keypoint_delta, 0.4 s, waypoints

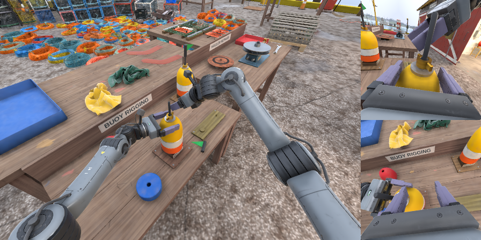R -8 460 555, -54 71 46, 65 0 76, 70. L -42 519 503, 85 9 52, 52 0 -86, 92. Base. Head -16 46. Camera 1447, 0 72 70, 100 0 0

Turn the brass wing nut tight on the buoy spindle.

R500515495501500502502499501 L500501499493500510506499489 B500500500 E500500
